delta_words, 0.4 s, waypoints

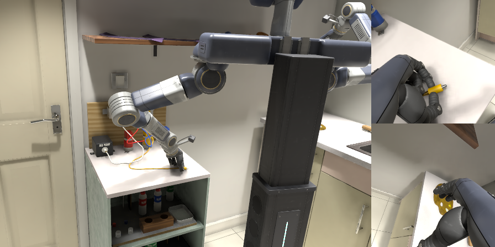R 647 102 1417, 0 100 0, -23 0 97, 96, tips 15 -12 123, 21 106 124, 4 106 125, -13 107 122, -28 104 102. L 22 640 1260, 31 95 -4, 1 -5 -100, 0, tips 18 -36 105, 19 -57 107, 6 -44 68, -10 -41 60, -21 -40 55. Base. Camera 640, 2 31 95, 100 -6 0

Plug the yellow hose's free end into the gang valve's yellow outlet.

R right 0 tipaway 0 L left 5 up 46 away 13 ccw 8 open 1t501489495i502511495m500500496r500499496l500499497 B500500500
